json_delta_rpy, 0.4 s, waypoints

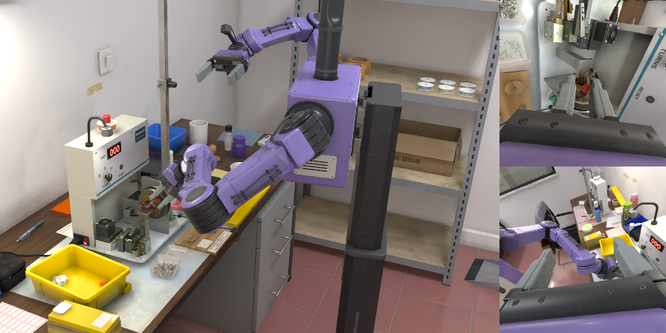R 363 -32 528, 26 92 -30, 95 -30 -10, 94. L 502 77 172, 64 -11 -76, 74 -13 65, 25. Base. Camera -54 1572 1007, 17 -89 -41, -98 -20 4

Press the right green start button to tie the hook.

{"right": {"position": {"x": 0.2, "y": 0.0, "z": -0.1}}, "left": {"position": {"x": -10.4, "y": 0.6, "z": -20.3}, "rotation": {"roll": -1.9, "pitch": -10.9, "yaw": 0.1}}, "base": {"forward": -0.1, "left": 0.0, "turn_left": 0.0}}
